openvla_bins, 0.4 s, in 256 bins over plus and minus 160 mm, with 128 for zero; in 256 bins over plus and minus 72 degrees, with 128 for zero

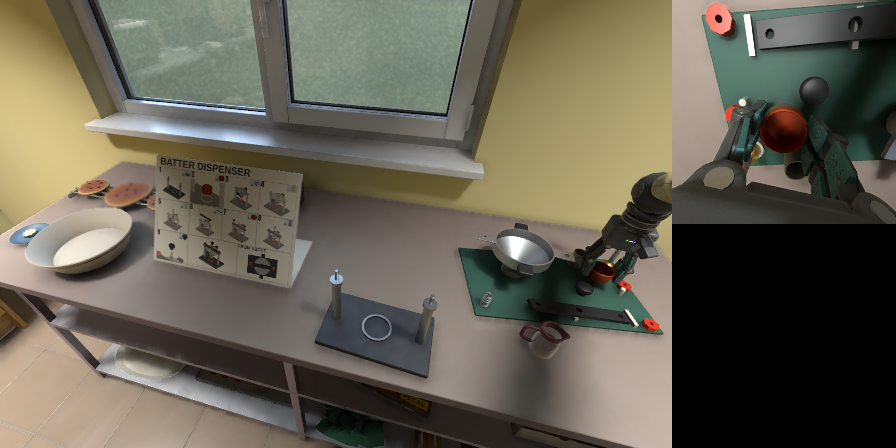R 677 114 809, 0 77 63, -89 -29 36, 53. Base. Camera 662, 0 -78 -63

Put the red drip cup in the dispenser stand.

85 82 77 128 128 128 115 128 128 128
